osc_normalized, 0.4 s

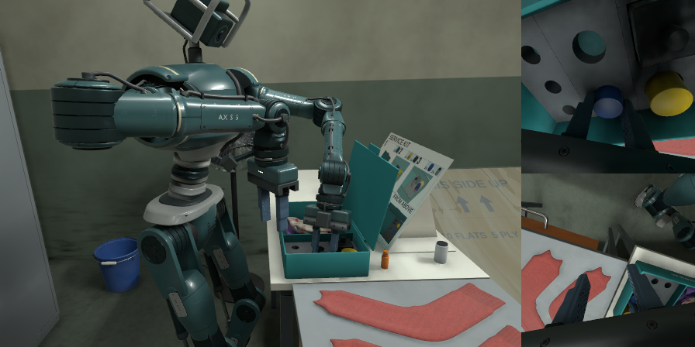R 328 -263 1024, 2 2 -100, -79 62 0, 49. L 404 -93 864, -4 -27 -96, 99 -17 0, 33. Base. Camera 523 -866 1309, -33 90 -28, 94 33 -3

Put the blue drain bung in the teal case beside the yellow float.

[0.000, 0.000, 0.000, 0.000, 0.000, 0.000, 0.12, 0.002, -0.004, 0.009, -0.013, 0.000, -0.001, 1.00, 0.000, 0.000, 0.000]
